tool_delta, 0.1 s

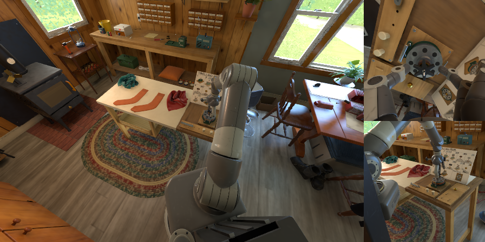R 241 792 716, 1 100 0, -7 0 100, 69, tips 0 -47 173, 30 124 157, 0 46 176, -30 124 157. Base. Camera 895, 0 79 61, 100 0 0

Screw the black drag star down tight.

R500500500500500500490t500505493i500500500m500494493r500499501 B500500500
